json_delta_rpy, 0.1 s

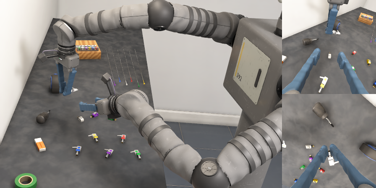R 668 -297 92, 0 0 -100, 53 -85 0, 6. L 588 -154 118, 39 -78 -48, -90 -44 -1, 50. Camera 770 1021 853, -25 -83 -49, -97 22 12

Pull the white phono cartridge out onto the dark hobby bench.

{"right": {"position": {"x": -1.1, "y": 9.3, "z": -3.2}, "rotation": {"roll": 0.0, "pitch": -0.1, "yaw": 3.4}, "grip": 0.00}, "left": {"position": {"x": 0.2, "y": 0.7, "z": 0.1}}}
